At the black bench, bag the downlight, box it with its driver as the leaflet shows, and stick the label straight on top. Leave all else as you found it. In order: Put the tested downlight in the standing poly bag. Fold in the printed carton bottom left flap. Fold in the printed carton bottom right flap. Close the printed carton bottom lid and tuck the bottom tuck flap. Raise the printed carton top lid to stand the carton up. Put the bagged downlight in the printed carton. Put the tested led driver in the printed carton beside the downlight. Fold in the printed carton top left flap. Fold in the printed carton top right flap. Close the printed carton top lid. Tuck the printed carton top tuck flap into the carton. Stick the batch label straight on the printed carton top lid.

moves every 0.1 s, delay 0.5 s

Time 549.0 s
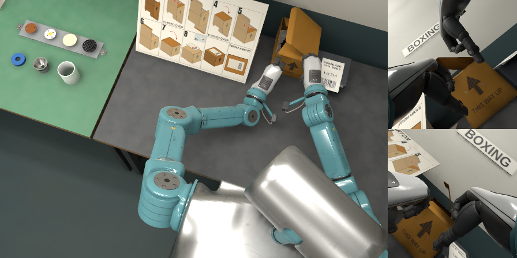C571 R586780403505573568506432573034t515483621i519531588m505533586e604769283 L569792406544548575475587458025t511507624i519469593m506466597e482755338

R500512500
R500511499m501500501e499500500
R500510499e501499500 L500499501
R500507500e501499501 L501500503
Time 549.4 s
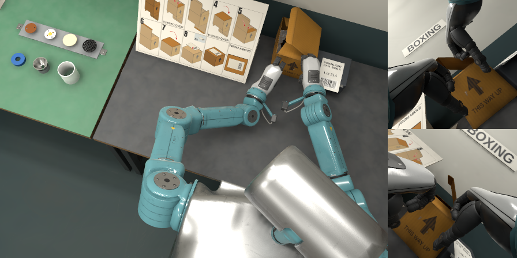C571 R586787404505573568506432573034t515483621i519531588m505533586e601770283 L569792406544548575476587458025t511507624i519469593m506466597e482756338

Rm500499501 L502500505
L502500507
Rm499500500 L502500507
L502499507
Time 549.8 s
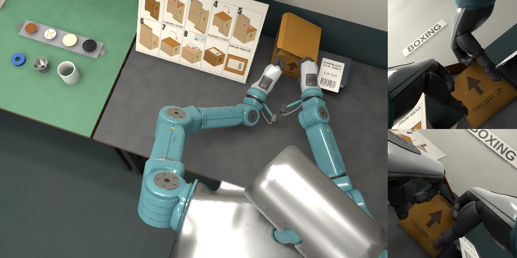C571 R586791404505573568506432573034t515483621i519531588m506533587e601770283 L569792406544548575476587458025t511507624i519469593m506466597e482755338

Rm499501498 L503499506
Rm499502498
Rm500502499
hold
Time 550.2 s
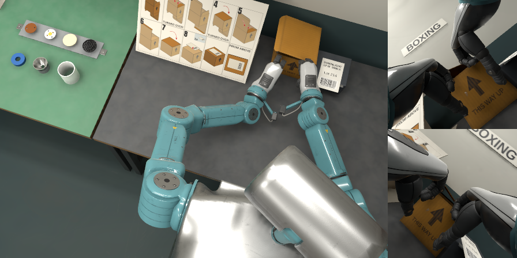C571 R586792404505573568506432573033t515483621i519531588m506532588e601770283 L570792409544549575475587458025t511507624i519469593m506466597e484755338

Rm501501502
Rm502499504
hold
Rm502498503
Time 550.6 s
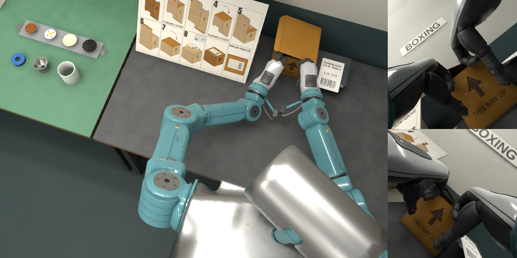C571 R586792404505573568506432573034t515483621i519531588m505534585e601770283 L570792410545548575476588458025t511507624i519469593m506466597e485755339

Rm500498501
Rm499498499
Rm497499496
Rm497501495
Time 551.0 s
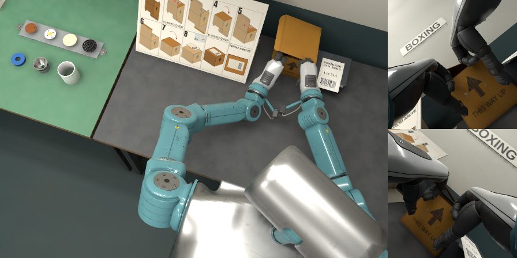C571 R586792404505573568506432573034t515483621i519531588m507533588e601770283 L570792410544548575476587458025t511507624i519469593m506466597e485755339

Rm497502497
Rm499503498
Rm501504501
Rm503503503
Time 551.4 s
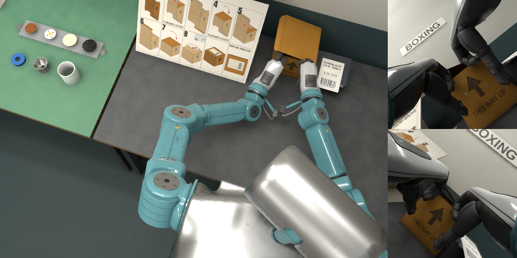C571 R586792404505573568506432573033t515483621i519531588m506531588e601770283 L570792410544548575476587458025t511507624i519469593m506466597e485755339

Rm502502506
Rm502500505
Rm502498503
Rm502495501
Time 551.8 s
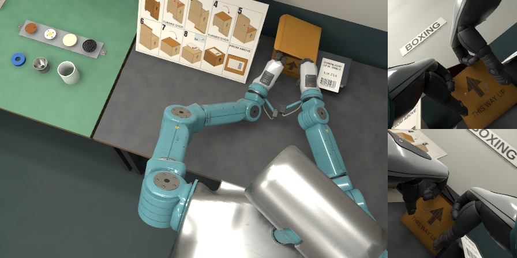C571 R586792404505573568506432573034t515483621i519531588m504534584e601770283 L570792410544548575476587458025t511507624i519469593m506466597e485755339

Rm500494498
Rm498494494
Rm497497492
Rm497501495
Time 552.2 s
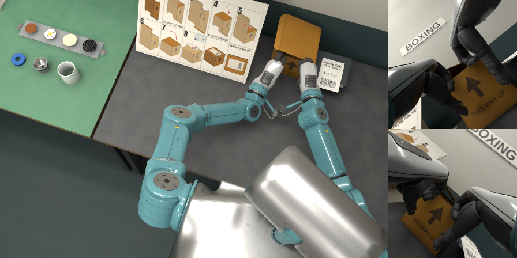C571 R586792404505573568506432573035t515483621i519531588m507535589e601770283 L570792410544548575476587458025t511507624i519469593m506466597e485755339

Rm497505500
Rm499507502
Rm501506503
Rm503506505
